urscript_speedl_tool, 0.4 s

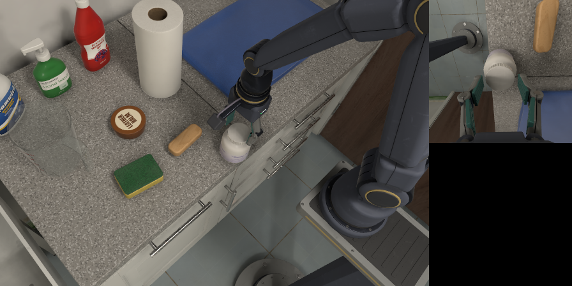R 126 671 426, 0 100 1, -71 -1 70, 60. Camera 776, 9 86 50, 99 -10 0

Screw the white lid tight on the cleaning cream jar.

speedl(in_tool([-0.001, 0.000, -0.003, 0.02, 0.00, 0.00]), a=5)
rq_move(137)
